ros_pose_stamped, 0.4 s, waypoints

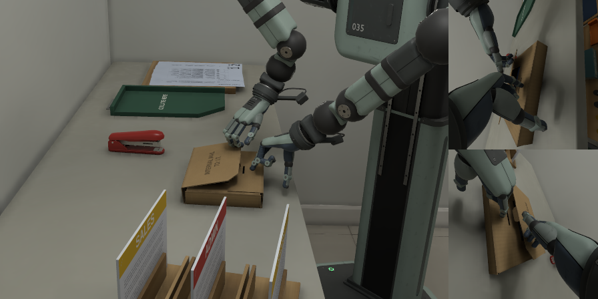R 371 -138 63, 0 -1 -100, 100 -8 0, 0, tips 54 80 67, 20 67 88, 4 71 93, -11 66 89. L 412 -29 40, 28 -11 -95, -16 97 -16, 57, tips 13 10 103, 13 -82 105, 5 -37 63, -8 -33 55. Base. Camera 1254 786 579, -61 -70 -38, -76 65 3
right_pose: {position: {x: 0.3708, y: -0.1378, z: 0.0629}, orientation: {x: 0.733, y: 0.680, z: -0.004, w: 0.002}}
right_gripper: {position: 0.0000}
right_thumb: {thumb_x: 0.0541, thumb_y: 0.0801, thumb_z: 0.0671}
right_index: {index_x: 0.0196, index_y: 0.0675, index_z: 0.0882}
right_middle: {middle_x: 0.0038, middle_y: 0.0708, middle_z: 0.0930}
right_ring: {ring_x: -0.0112, ring_y: 0.0657, ring_z: 0.0888}
left_pose: {position: {x: 0.4115, y: -0.0291, z: 0.0396}, orientation: {x: -0.090, y: 0.984, z: -0.068, w: 0.135}}
left_gripper: {position: 0.0567}
left_thumb: {thumb_x: 0.0130, thumb_y: 0.0100, thumb_z: 0.1029}
left_index: {index_x: 0.0131, index_y: -0.0818, index_z: 0.1054}
left_middle: {middle_x: 0.0053, middle_y: -0.0369, middle_z: 0.0627}
left_ring: {ring_x: -0.0083, ring_y: -0.0334, ring_z: 0.0555}
base: {forward: 0.0000, left: 0.0000, turn_left: 0.000}

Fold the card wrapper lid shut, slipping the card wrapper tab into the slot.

right_pose: {position: {x: 0.3682, y: -0.1351, z: 0.0547}, orientation: {x: 0.734, y: 0.679, z: -0.004, w: 0.002}}
right_thumb: {thumb_x: 0.0540, thumb_y: 0.0808, thumb_z: 0.0663}
right_index: {index_x: 0.0196, index_y: 0.0673, index_z: 0.0883}
right_middle: {middle_x: 0.0039, middle_y: 0.0709, middle_z: 0.0930}
right_ring: {ring_x: -0.0113, ring_y: 0.0655, ring_z: 0.0887}
left_pose: {position: {x: 0.4111, y: -0.0267, z: 0.0343}, orientation: {x: -0.088, y: 0.985, z: -0.059, w: 0.133}}
left_gripper: {position: 0.0531}
left_thumb: {thumb_x: 0.0131, thumb_y: 0.0101, thumb_z: 0.1028}
left_index: {index_x: 0.0151, index_y: -0.0742, index_z: 0.1072}
left_middle: {middle_x: 0.0053, middle_y: -0.0369, middle_z: 0.0630}
left_ring: {ring_x: -0.0085, ring_y: -0.0340, ring_z: 0.0561}
